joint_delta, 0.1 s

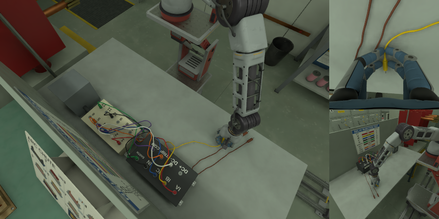R joints -60 74 72 -1 33 144, 484 582 15, 2 2 -100, 12 -99 -1, 0, tips 18 -6 148, 18 10 147, -18 16 146, -18 -13 146. Torso joints 591. Base. Camera 862 500 830, -36 -28 -89, -64 77 1

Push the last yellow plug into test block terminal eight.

R502514491505506494501t501508496i500489495m500491497r500508497 B500500500
